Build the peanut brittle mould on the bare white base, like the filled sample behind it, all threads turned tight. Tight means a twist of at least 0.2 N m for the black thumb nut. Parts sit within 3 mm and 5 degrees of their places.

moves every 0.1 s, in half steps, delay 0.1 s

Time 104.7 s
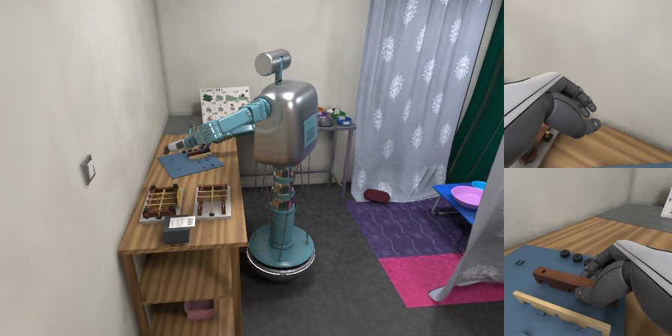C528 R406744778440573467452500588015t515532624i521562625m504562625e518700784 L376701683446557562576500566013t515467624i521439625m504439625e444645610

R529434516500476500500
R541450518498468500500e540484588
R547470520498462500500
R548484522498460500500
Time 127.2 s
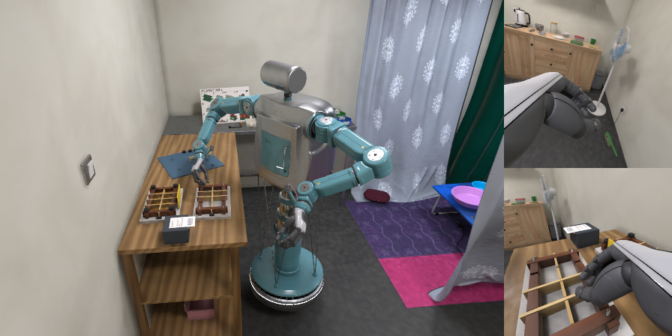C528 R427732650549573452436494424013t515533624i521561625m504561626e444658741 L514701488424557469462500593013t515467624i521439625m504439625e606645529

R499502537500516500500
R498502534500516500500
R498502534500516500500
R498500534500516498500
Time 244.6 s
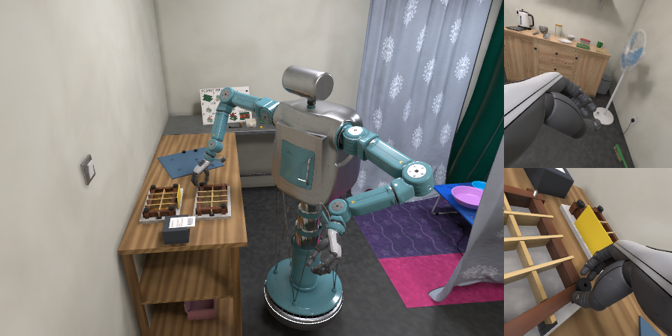C528 R421740657500600500422500438030t516524624i524570625m506570625e462634709 L538701456424557468461500592013t515467624i521439625m504439625e630645498

R500502500500388498500
R500500498500388498500
R502500500500388498500
R501500502500388498500
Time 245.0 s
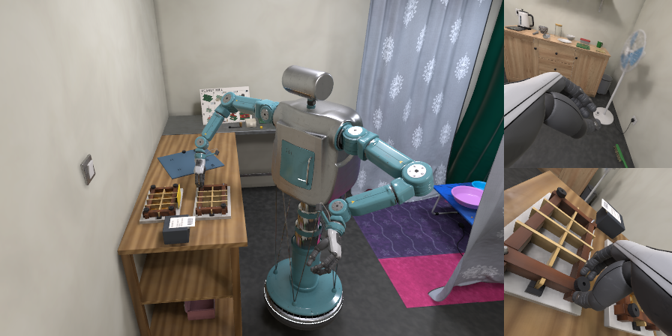C528 R420740657500600500492500400030t516524624i524570625m506570625e463644710 L538701456424557468461500592013t515467624i521439625m504439625e630645498

R501500502500392498500
R500500498500408498500
R501500496500430498500
R502498499500460498500
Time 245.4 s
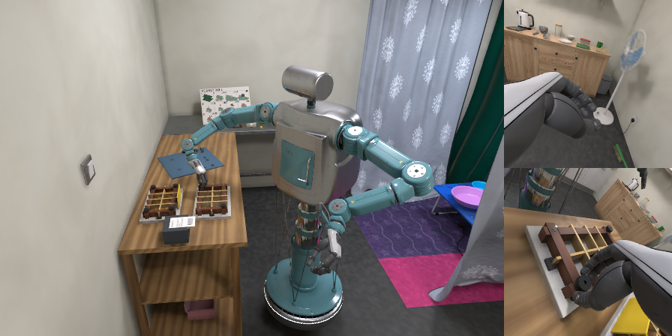C528 R420740658500600500562500421030t516524624i524570625m506570625e460662701 L538701456424557468461500592013t515467624i521439625m504439625e630645498

hold
R500500500502498500500
hold
R500500498500500500500
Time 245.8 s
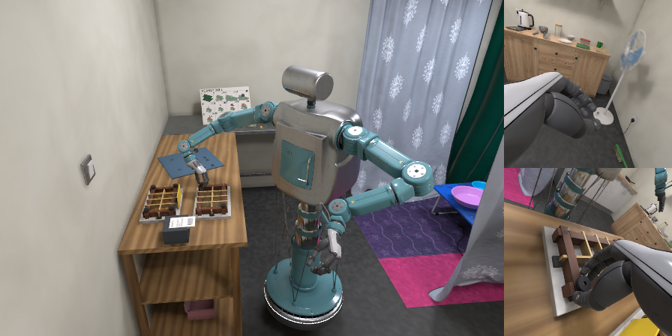C528 R421740658501600500575499433030t516524624i524570625m506570625e458665697 L538701456424557468461500592013t515467624i521439625m504439625e630645498

Rt500504500i500496500m500496500
hold
Ri500495500
R500500500500502500500t499503500i500495500m500496500
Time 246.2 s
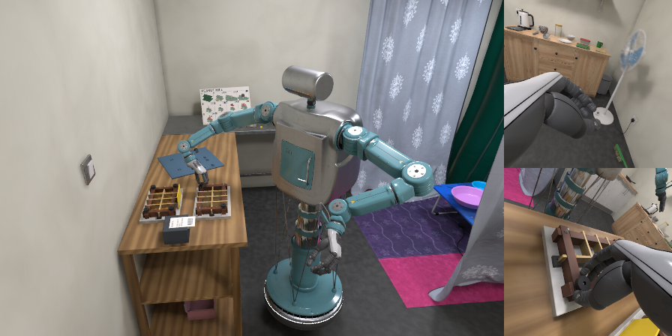C528 R421740657501600500575500434025t516527624i524567625m506567625e458665697 L538701456424557468461500592013t515467624i521439625m504439625e630645498

R500500500500504500500t499504500i500495500m500496500
R500500500500506500500t500499500i500501500
R500500500500512500500t500500499i500499500m500501500
R500500500500522500500t501508498i499495499m500497499
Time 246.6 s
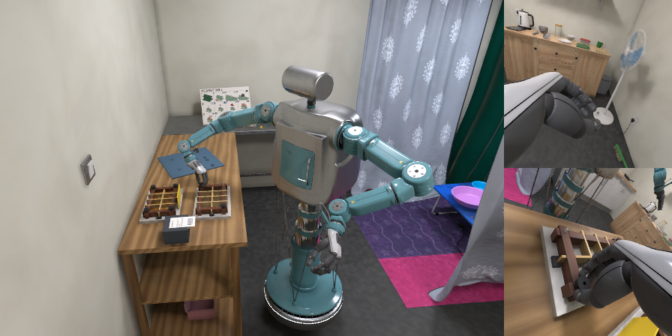C528 R421740657501600500573500432021t515528625i524564626m507564625e458664697 L538701456424557468461500592013t515467624i521439625m504439625e630645498

R500500500500544500500t502517495i499490497m499494497
R500500500500568502500t501513497i499493498m500495498
R500500500500590502500t502514497i499493498m500494498
R500500498498606500500t503515496i498492497
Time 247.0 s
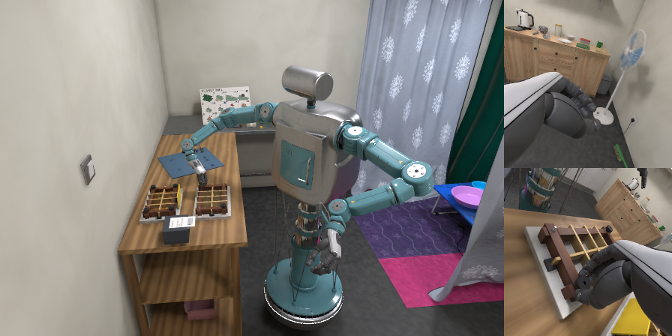C528 R421740658500600500550500413018t514529624i524563625m506563624e461659703 L538701456424557468461500592013t515467624i521439625m504439625e630645498

R500500498498614500500t504517495i498491497m500494498
R500500498500616500500t504520494i498491497m499493497
R500500498500616500500t505522493i498490497m499492497
R500500498500616500500
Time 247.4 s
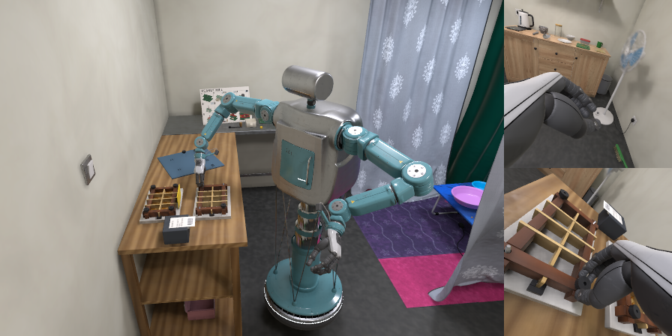C528 R421740657500600500474500403018t514529624i524562625m507562624e463640710 L538701456424557468461500592013t515467624i521439625m504439625e630645498

R499500498500616502500i498491497
R499500498500616502500
R499500498500616502500
R499500498500616500500
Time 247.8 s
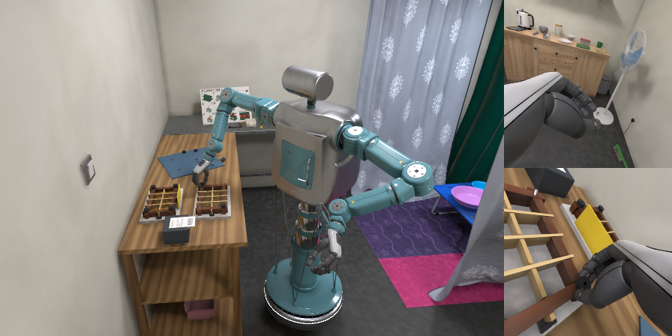C528 R421740657500600500411500454017t514530624i524562625m506562625e463635709 L538701456424557468461500592013t515467624i521439625m504439625e630645498

R499500498500614500500
R499500498500614500500
R499500498500604500500
R499500496500586500500
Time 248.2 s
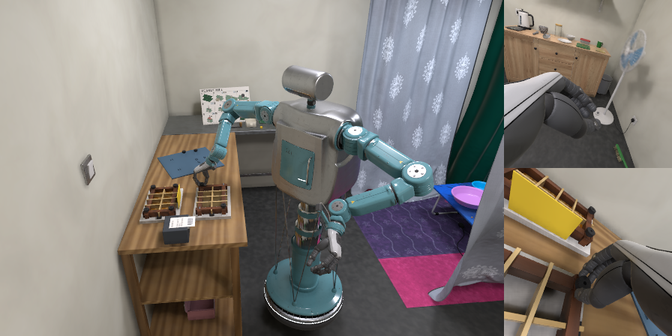C528 R421740658500600500406500534017t515530624i524563625m506563625e465655709 L538701456424557468461500592013t515467624i521439625m504439625e630645498

R501500496502556500500
R501500496502526500500
Rt504519493i498488496m500491496
hold
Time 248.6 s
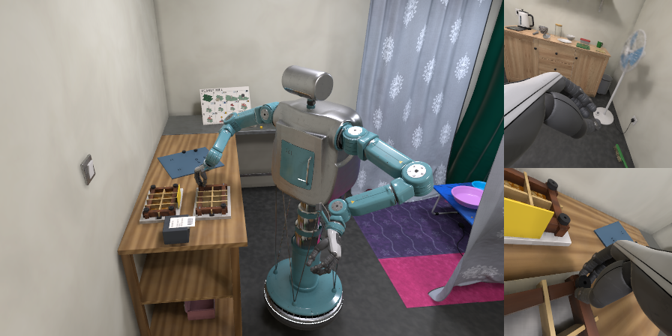C528 R421740657500600500429500571017t515531624i524564625m506563625e466669704 L538701456424557468461500592013t515467624i521439625m504439625e630645498

hold
R499500498t501510497i499494498m500495498
Rt499500500i499500500m499500500
Rt500499500i500501500m500501500
R499500498498494500500t500498500i500502500m500501500
R498500500500482500500t501498500i500502500m500502500
